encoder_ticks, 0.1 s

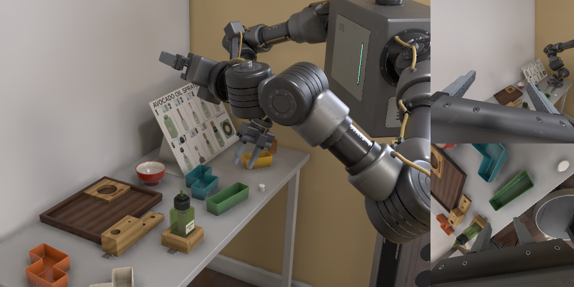R joints 64 50 -111 139 -57 -65 56, 339 -257 919, 41 11 -91, -87 -26 -42, 47. L joints 51 59 -18 111 -48 27 -123, 538 248 1374, 35 -93 -7, -86 -29 -41, 110. Torso joints 872. Camera 624 1218 1646, -12 -91 -40, -99 13 1
2775,2611,789,3629,1397,1313,2686,47,2628,2716,1839,3313,1502,2351,652,110,872

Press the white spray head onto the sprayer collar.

2705,2649,844,3631,1431,1283,2557,47,2624,2717,1839,3316,1504,2349,651,110,874
